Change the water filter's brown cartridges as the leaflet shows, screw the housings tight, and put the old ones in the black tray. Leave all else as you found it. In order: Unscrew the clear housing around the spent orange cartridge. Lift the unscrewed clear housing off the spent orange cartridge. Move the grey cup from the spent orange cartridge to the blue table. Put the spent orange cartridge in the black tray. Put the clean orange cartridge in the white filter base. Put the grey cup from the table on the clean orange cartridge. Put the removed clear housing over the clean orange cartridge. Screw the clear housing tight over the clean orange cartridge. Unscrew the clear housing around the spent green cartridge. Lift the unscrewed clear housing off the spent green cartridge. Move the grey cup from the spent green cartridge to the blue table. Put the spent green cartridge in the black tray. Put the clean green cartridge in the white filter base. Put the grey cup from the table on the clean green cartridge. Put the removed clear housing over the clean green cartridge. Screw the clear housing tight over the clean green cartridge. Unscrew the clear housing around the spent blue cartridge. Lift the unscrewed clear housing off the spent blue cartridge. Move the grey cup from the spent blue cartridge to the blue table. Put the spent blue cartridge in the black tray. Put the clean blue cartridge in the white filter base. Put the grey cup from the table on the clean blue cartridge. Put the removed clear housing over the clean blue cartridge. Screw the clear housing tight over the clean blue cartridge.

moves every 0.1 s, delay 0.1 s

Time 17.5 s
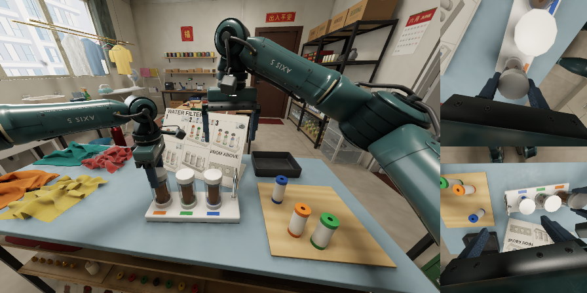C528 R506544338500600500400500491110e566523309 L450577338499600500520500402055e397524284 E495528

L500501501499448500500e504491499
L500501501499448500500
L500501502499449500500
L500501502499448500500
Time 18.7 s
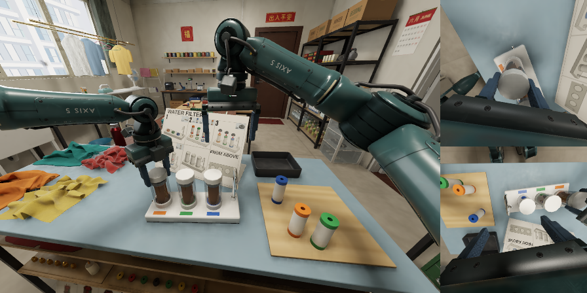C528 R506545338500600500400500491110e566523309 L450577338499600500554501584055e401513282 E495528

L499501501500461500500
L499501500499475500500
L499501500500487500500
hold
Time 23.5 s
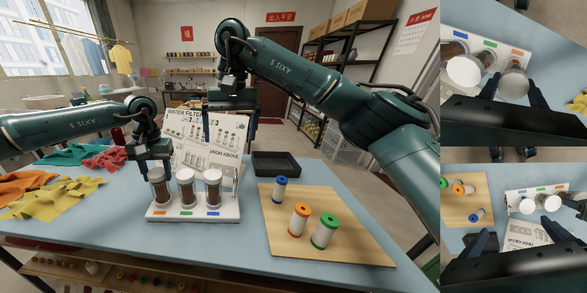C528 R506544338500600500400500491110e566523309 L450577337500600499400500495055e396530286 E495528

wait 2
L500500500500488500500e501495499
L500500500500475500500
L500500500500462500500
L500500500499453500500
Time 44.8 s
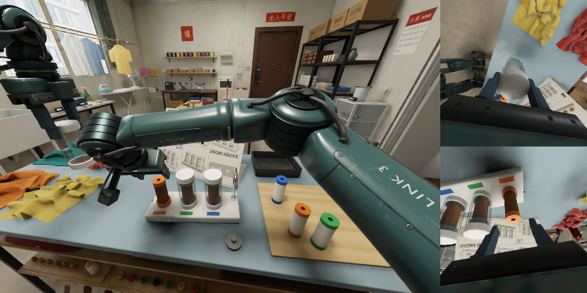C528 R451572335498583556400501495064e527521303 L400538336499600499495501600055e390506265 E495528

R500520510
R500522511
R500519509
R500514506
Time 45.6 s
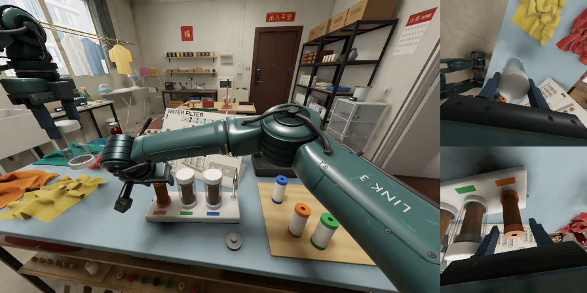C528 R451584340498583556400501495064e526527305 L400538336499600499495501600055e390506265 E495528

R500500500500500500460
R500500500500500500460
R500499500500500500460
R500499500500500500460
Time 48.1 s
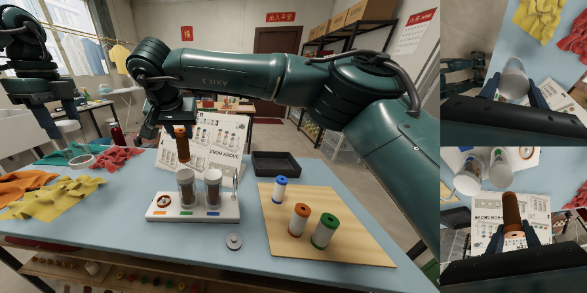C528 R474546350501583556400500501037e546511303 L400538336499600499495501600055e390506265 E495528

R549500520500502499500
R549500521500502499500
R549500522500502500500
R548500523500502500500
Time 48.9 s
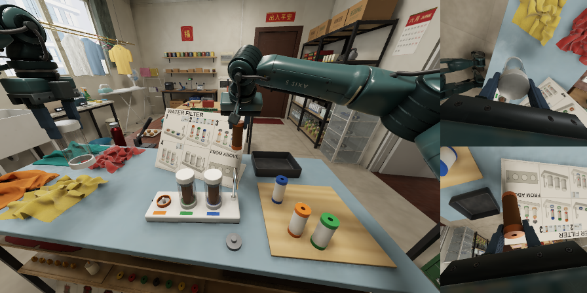C528 R517546370504583556400500506037e578516303 L400538336499600499495501600055e390506265 E495528

R541499533500502500500
R542499533500502499500
R541500533501502499500
R541499534501502500500
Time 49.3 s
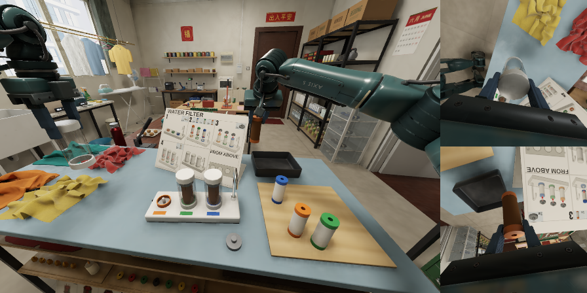C528 R536546384506583555400501509037e583520303 L400538336499600499495501600055e390506265 E495528

R541500534501502500500
R539501532501502500500
R536506531
R531514527500501500500
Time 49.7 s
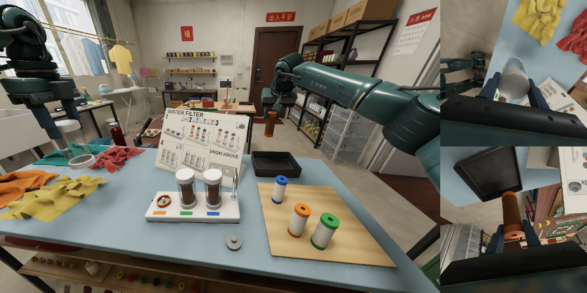C528 R554547399507583555401500512037e582523305 L400538336499600499495501600055e390506265 E495528

R524524520500502500500
R517534515501502500500
R509542509501502499500
R504543503
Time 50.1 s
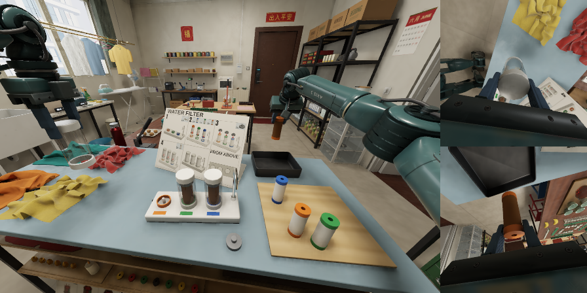C528 R565557409508583555401500514037e579529308 L400538336499600499495501600055e390506265 E495528

R500535500500501500500
R500525500
R499512500
hold
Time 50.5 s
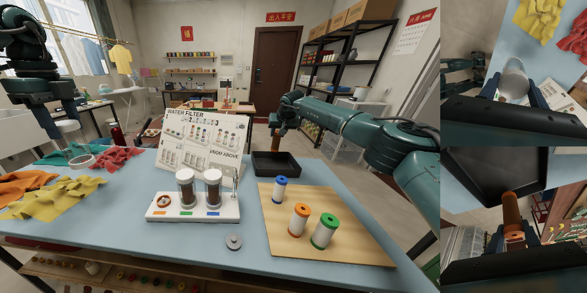C528 R566573410510583555401501516037e582536308 L400538336499600499495501600055e390506265 E495528

hold
hold
hold
R498508496
R497518493
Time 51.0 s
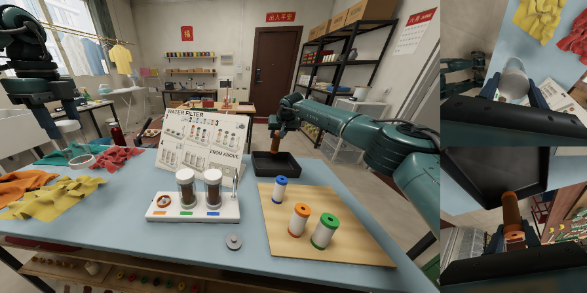C528 R566574410510583555401501516037e582536308 L400538336499600499495501600055e390506265 E495528

R498526494
R498528497
R499525498
R500518499
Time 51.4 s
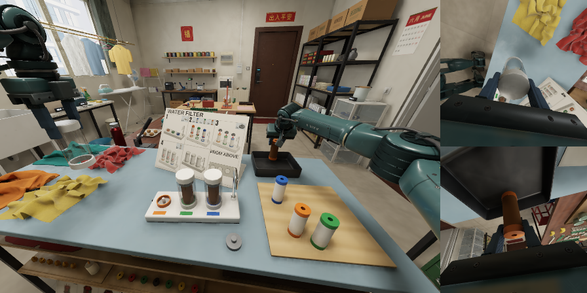C528 R565584407510583555401501516037e586540307 L400538336499600499495501600055e390506265 E495528

R500512500500500501500
R500508500
R500506500
R500504500
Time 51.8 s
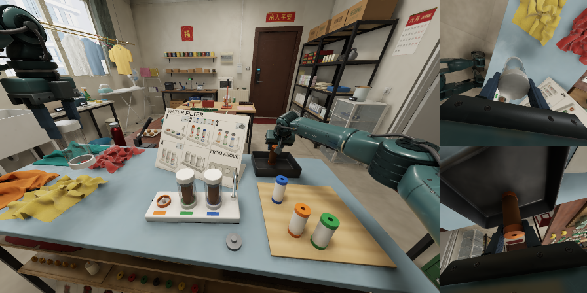C528 R565590407509583555401500516037e587543307 L400538336499600499495501600055e390506265 E495528

R500503500
hold
hold
R500503500500500500526
hold
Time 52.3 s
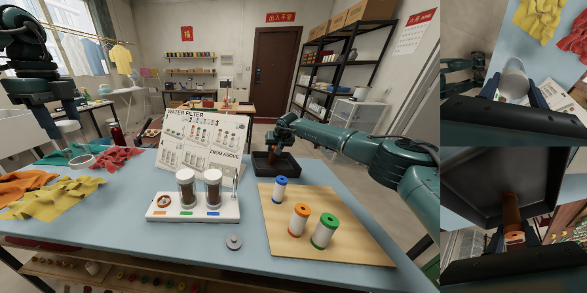C528 R565590408509583555401500516037e587543307 L400538336499600499495501600055e390506266 E495528

hold
R500499500500500500500
hold
hold
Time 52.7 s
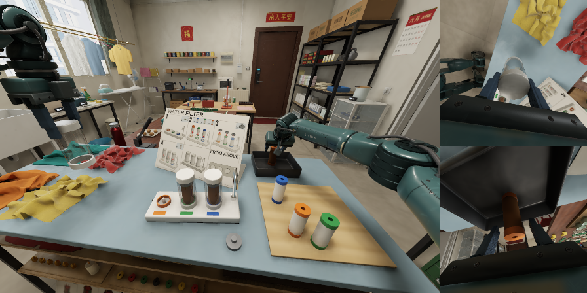C528 R565591407510583555401500516063e587544307 L400538336499600499495501600055e390506265 E495528

R500494500
R500485500
R500478495499498500500
R499477487498496500500
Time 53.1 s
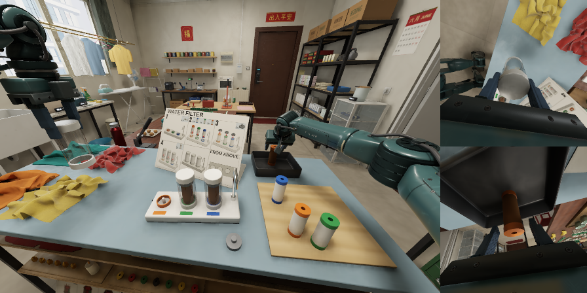C528 R565588407509583555401500516063e587542307 L400538336499600499495501600055e390506265 E495528

R499480475498493500500e524485486
R497486461497490500500
R497491451496489501500
R497495448496488501500
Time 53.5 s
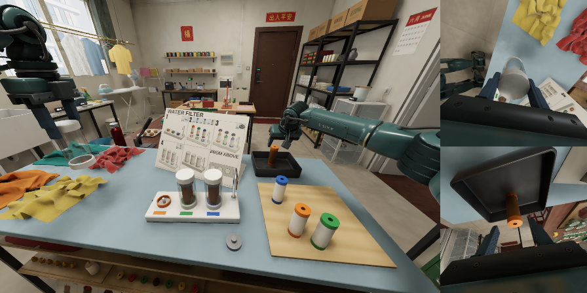C528 R564580397504584554400501506063e597537301 L400538336500600499495501600055e390506265 E495528

R497497448496488500500
R496497448495488499500
R496497449495488500500
R497497448496488500500
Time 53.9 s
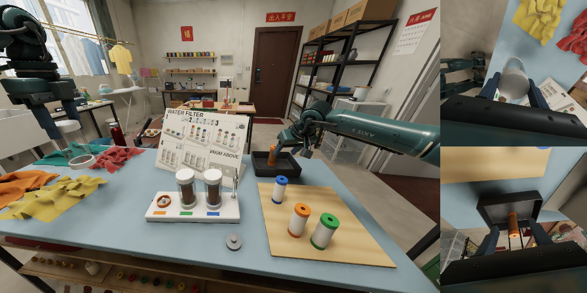C528 R563577374495587549401501488063e612536288 L400538336500600499495501600055e390506265 E495528

R497497447496488499500
R497497448495489499500
R497497448495488499500
R497496447496488499500e515502472
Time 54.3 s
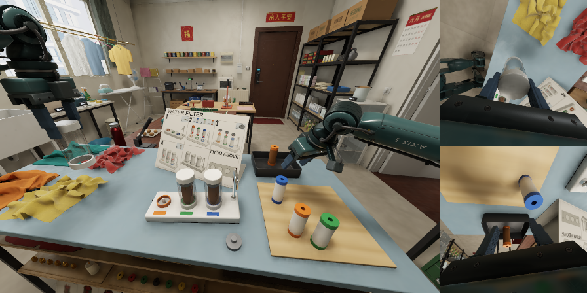C528 R562576351488590542404501471063e621538276 L400538336499600499495501600055e390506265 E495528

R497497448496488499500e513503473
R497497448496488498500e512506474
R497499450496489498500e510507476
R496502453496490499500e508507478
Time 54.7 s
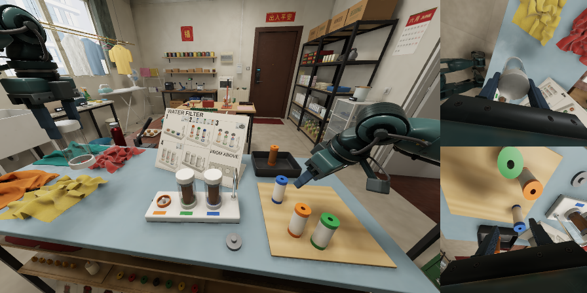C528 R560574328483592535411501454063e627540264 L400538336499600499495501600055e390506265 E495528

R494506466497491499500e505504485
R493511482497493499500
R495510494498496499500
R497506498
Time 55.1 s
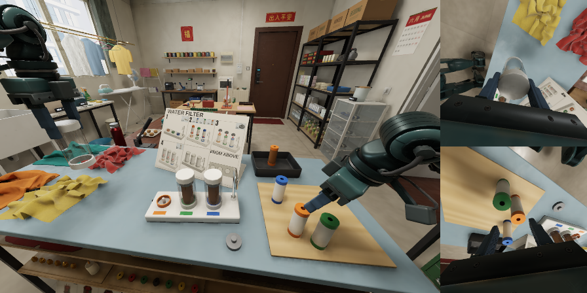C528 R558577313481594529418501443063e630542258 L400538336499600499495501600055e390506266 E495528

hold
hold
hold
R496509503
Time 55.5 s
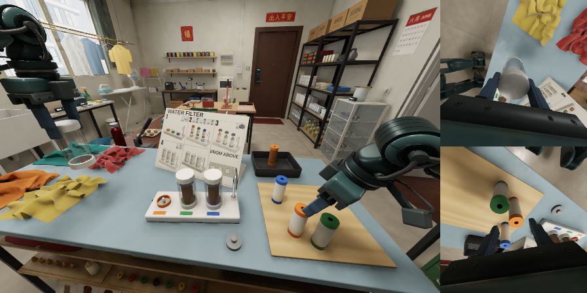C528 R557578313481594528419501442063e630542258 L400538336499600499495501600055e390506265 E495528

R492519506
R491523507
R493521507
R495517506
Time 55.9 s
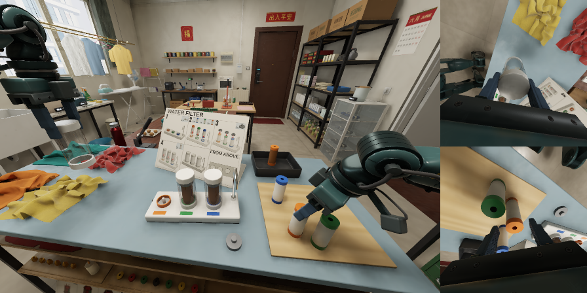C528 R554586315481594528419501442063e629542261 L400538336499600499495501600055e390506265 E495528

R497511504
R498506501
hold
R500500500
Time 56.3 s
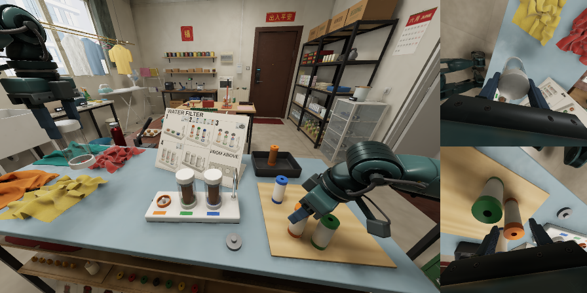C528 R553590317481594528419501442063e628543263 L400538336499600499495501600055e390506265 E495528

R501500500500500500460
R500500500500500500460
R500500500500500500460
R500500500500500500460
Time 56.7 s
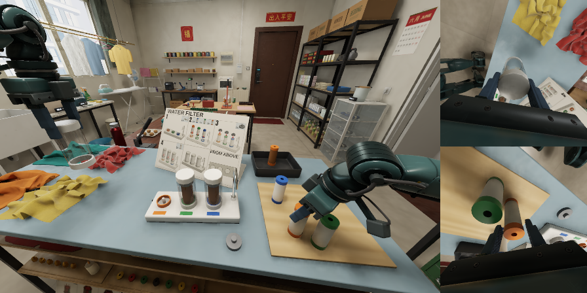C528 R553590317481594528419501442044e628543263 L400538336499600499495501600055e390506265 E495528

R500500500500500500461
hold
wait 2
R499492500
R495484499500501500500
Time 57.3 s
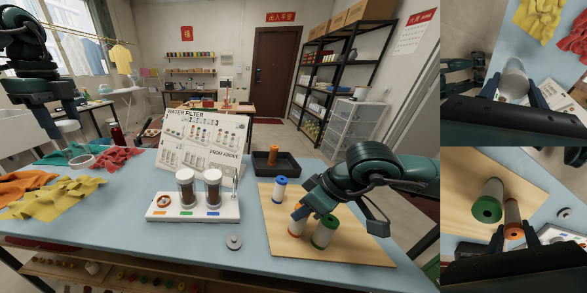C528 R553590317481594528419501442037e628543263 L400538336499600499495501600055e390506265 E495528

R482481497500503500500
R467482495500504500500
R457487494500504500500
R453492493500505500500e469478544
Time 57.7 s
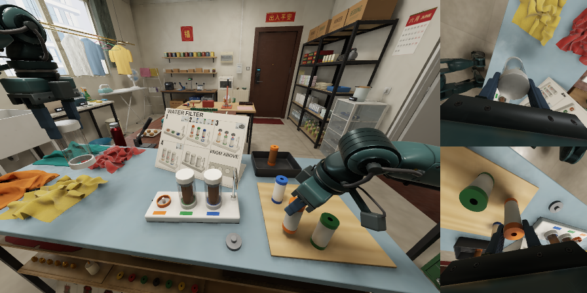C528 R545583316482594529416501445037e624539272 L400538336499600499495501600055e390506265 E495528

R451495492500505501500e462474542
R449495492500505501500
R450495493500505501500
R451495494500505500500
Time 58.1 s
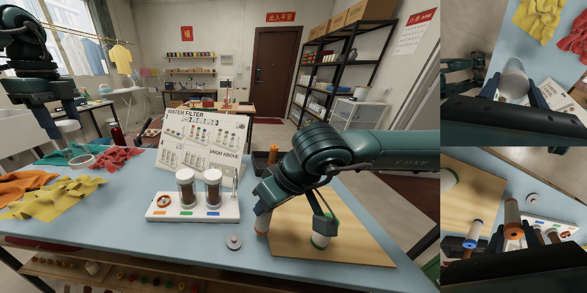C528 R524580312484594531412501452037e607528291 L400538336499600499495501600055e390506265 E495528

R451495497500505500500
R450495501500505501500
R450496504500505501500e447489517
R450495507500505501500e447489512
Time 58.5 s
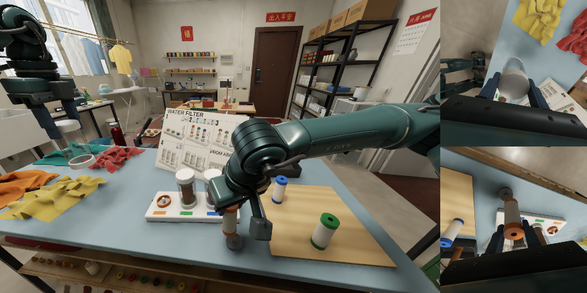C528 R502578311487594532409501459037e583522304 L400538336499600499495501600055e390506265 E495528

R451495509500505500500e449492508
R451495511500505500500
R452496513501504501500
R452496515501504501500
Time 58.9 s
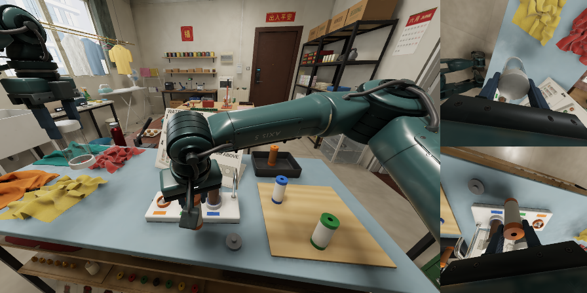C528 R480576315490594532406501466037e559518308 L400538336499600499495501600055e390506265 E495528

R456497520501505501500
R460499527500505501500
R467502533500504500500
R475504536501504500500
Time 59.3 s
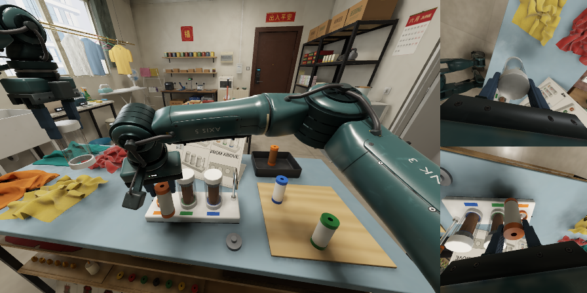C528 R460575323492594533404501474037e539520307 L400538336499600499495501600055e390506265 E495528

R485504532501503501500
R493504525501502501500
R498503519501502500500
R499502513
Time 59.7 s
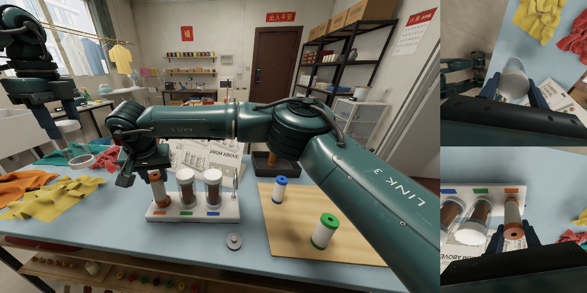C528 R452576336493594533402500479037e529525305 L400538336499600499495501600055e390506265 E495528

R499501507
hold
hold
hold
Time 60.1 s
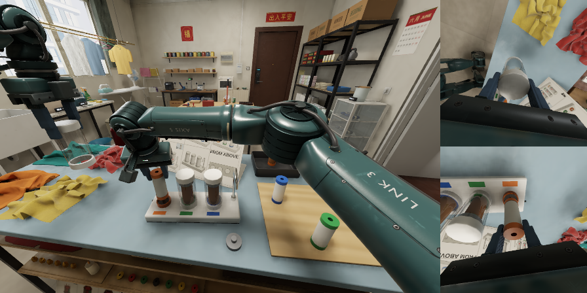C528 R451577340494594534402501479037e527526305 L400538336499600499495501600055e390506265 E495528

R501502499
R501504498
R500505499
R500505500
R500505500
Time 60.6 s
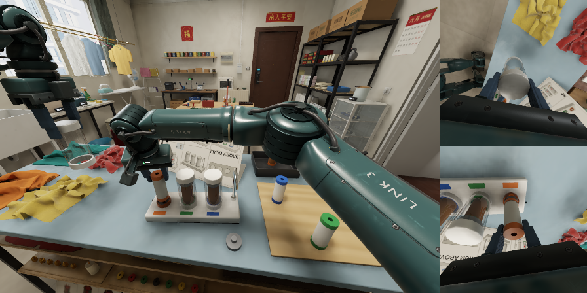C528 R451579339494594534402501479037e528526305 L400538336499600499495501600055e390506265 E495528

R500504500
R500503500
hold
hold
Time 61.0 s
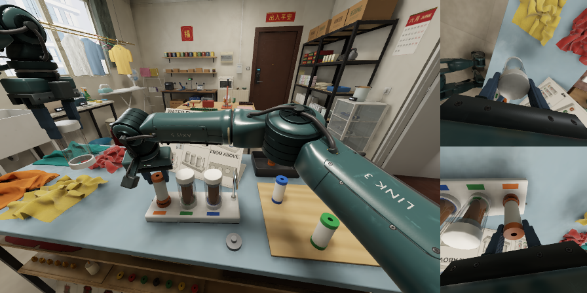C528 R451580339494594534402501480037e528527306 L400538336499600499495501600055e390506265 E495528

hold
R501503500
R501506500
R500508500
R500508500
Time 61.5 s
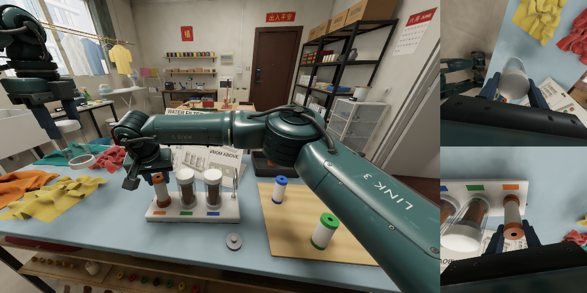C528 R451582339494594534402501479037e528528306 L400538336499600499495501600055e390506265 E495528

R500506500
R500503500500500500526
hold
R500501500
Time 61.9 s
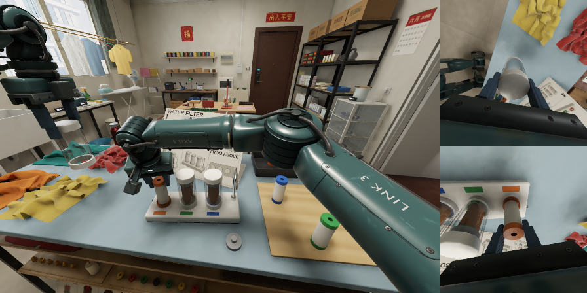C528 R451584339494594534402501479038e528529306 L400538336499600499495501600055e390506265 E495528

hold
hold
hold
hold
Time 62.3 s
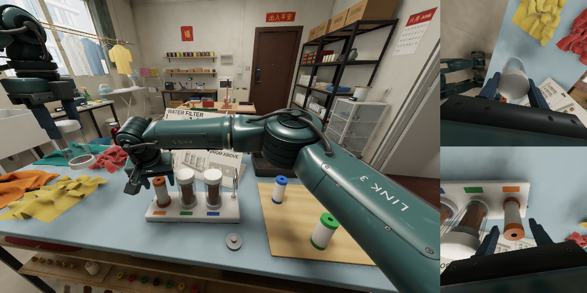C528 R451585339494594534402501479063e528529306 L400538336499600499495501600055e390506265 E495528

hold
R502492493
R504484484
R509481474
R514485465
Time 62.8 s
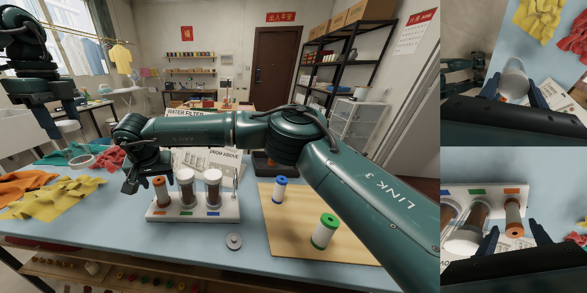C528 R452581336493594534402501479063e529527306 L400538336499600499495501600055e390506265 E495528

R520494459
R524503457499501500500
R527509456
R529512457e520490500
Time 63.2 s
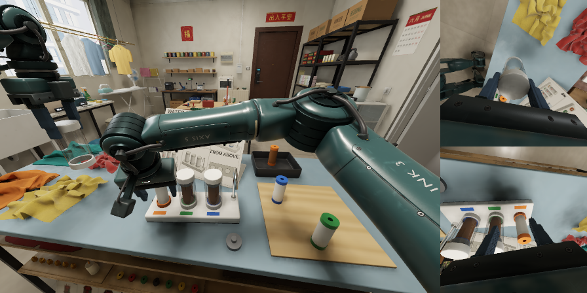C528 R460578319493594534402500480063e538521307 L400538336499600499495501600055e390506265 E495528

R534513462e522493501
R540514469e527497502
R545514479
R549514488
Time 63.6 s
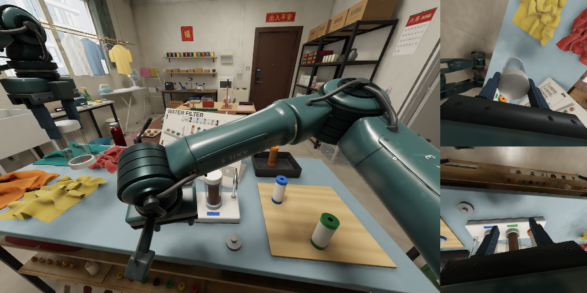C528 R475583303493594535402500480063e548518307 L400538336500600499495501600055e390506266 E495528

R551514496
R551514502
R547515507
R542517509
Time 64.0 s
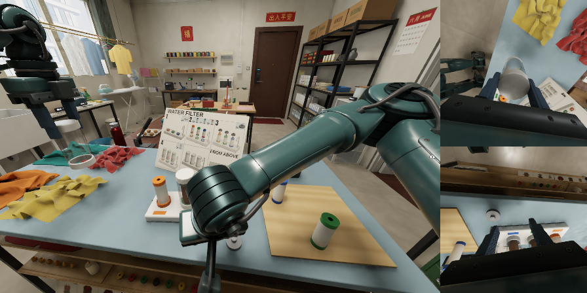C528 R497589300493594534402500480063e568520307 L400538336499600499495501600055e390506265 E495528

R528518510
R514516509
R505509506
hold
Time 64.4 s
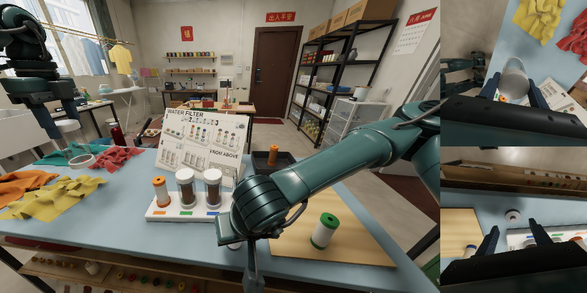C528 R509597304493594534402500480063e583526305 L400538336499600499495501600055e390506265 E495528

hold
R500500500
R500502501
R499510504
R498518508
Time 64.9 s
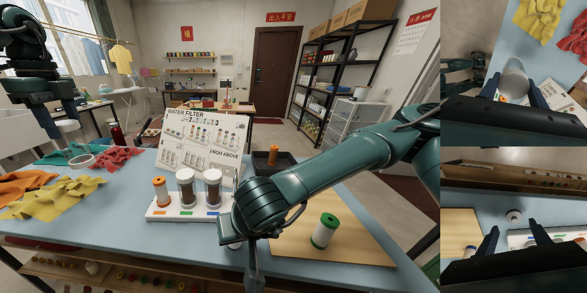C528 R510597305494594534402500480063e583527305 L400538336499600499495501600055e390506265 E495528

R497521510
R498520509e496509504
R499517507
R499511504
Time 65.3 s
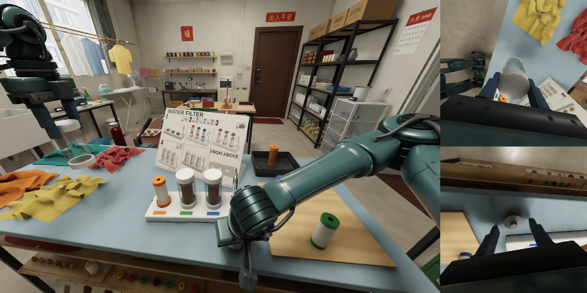C528 R509606309494594534402501480063e581532307 L400538336499600499495501600055e390506265 E495528

R499506502
hold
hold
R500499500500500500460
R500500500500500500460
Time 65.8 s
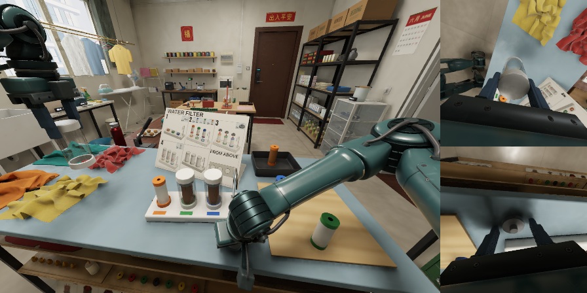C528 R508609310494594534402500480063e581533308 L400538336499600499495501600055e390506265 E495528

R500500500500500500460
R501500500500500500460
R500500500500500500460
R500500500500500500490
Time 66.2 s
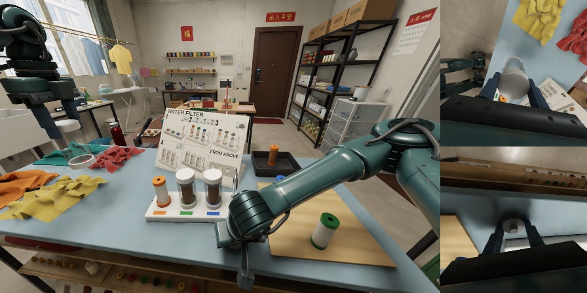C528 R509609310494594534402501480044e581533308 L400538336499600499495501600055e390506265 E495528

R500500500500500500490
R500500500500500500490
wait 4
R499492499
R497483499
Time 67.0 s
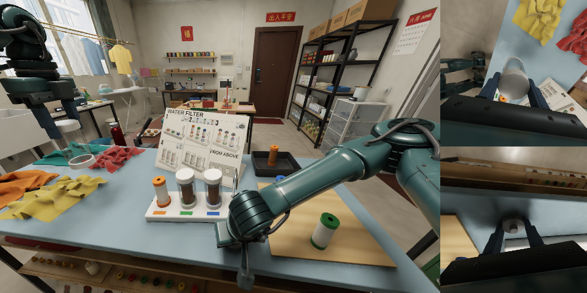C528 R509609310494594534402501480043e581533308 L400538336499600499495501600055e390506265 E495528

R487476497501500500500
R475472494502500500500
R464472493503500500500
R458475493503500501500
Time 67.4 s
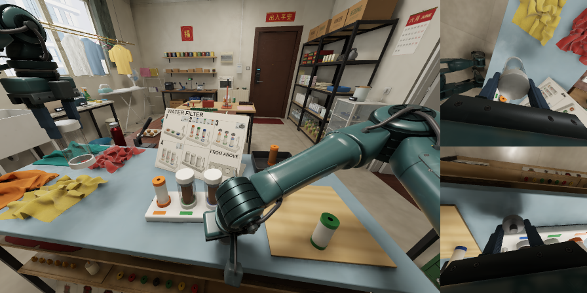C528 R498596308494593536402501480043e571526309 L400538336499600499495501600055e390506266 E495528

R456477497503500501500
R455476503503499501500e459485498
R456476508503499501500
R458476512503500501500
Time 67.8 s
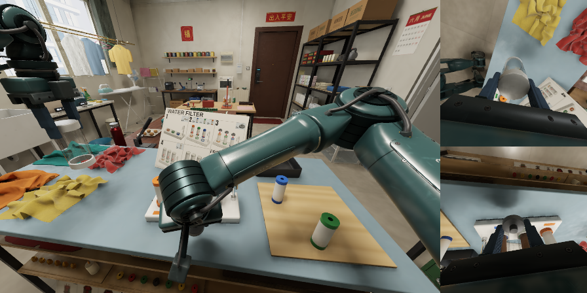C528 R481587308493591540402501480043e557521309 L400538336499600499495501600055e390506265 E495528

R460475517503500501500
R462476522503500501500
R465478528503500501500
R468481533503500501500
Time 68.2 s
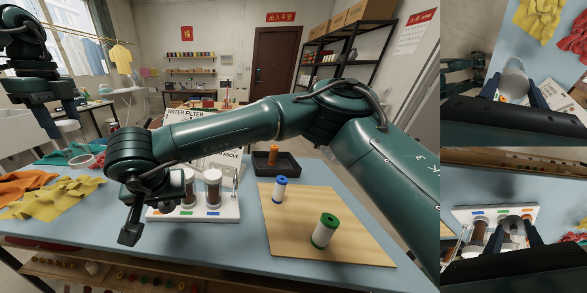C528 R464577316492590543402501480043e542518306 L400538336499600499495501600055e390506266 E495528

R474489537503499501500
R480497537503499501500
R487502532503500501500
R493505524
